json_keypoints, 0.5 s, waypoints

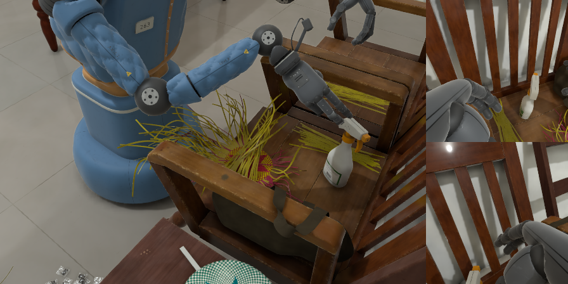R 784 21 301, 48 53 -69, 74 -67 1, 90, tips 17 -7 124, 28 100 124, 6 100 124, -13 40 66. L 691 252 355, -20 -52 -83, -96 -6 26, 60, tips 17 -9 124, 27 -85 125, 6 -85 125, -16 -85 121. Camera 991 -699 859, -45 55 -71, 78 63 0
{"right": {"points": [726.1, -42.7, 384.4, 743.4, 58.0, 300.8, 825.1, -15.6, 301.4], "thumb": [16.8, -6.5, 123.7], "index": [28.5, 100.1, 124.5], "middle": [5.6, 99.8, 124.5], "ring": [-13.1, 40.3, 66.3]}, "left": {"points": [714.0, 313.9, 455.2, 652.1, 249.3, 365.8, 729.0, 254.2, 344.7], "thumb": [16.9, -8.7, 123.6], "index": [27.0, -85.0, 124.9], "middle": [5.6, -85.2, 124.6], "ring": [-16.0, -85.3, 121.1]}}

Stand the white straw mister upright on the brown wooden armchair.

{"right": {"points": [727.3, -42.6, 383.1, 744.6, 58.2, 299.5, 826.4, -15.6, 300.0], "thumb": [16.9, -6.8, 123.8], "index": [28.8, 100.1, 124.4], "middle": [5.6, 99.8, 124.3], "ring": [-13.3, 40.4, 66.2]}, "left": {"points": [714.0, 313.9, 455.2, 652.2, 249.3, 365.8, 728.9, 254.2, 344.8], "thumb": [17.1, -8.8, 124.0], "index": [27.0, -85.2, 124.9], "middle": [5.6, -85.1, 124.7], "ring": [-16.3, -85.6, 121.1]}}
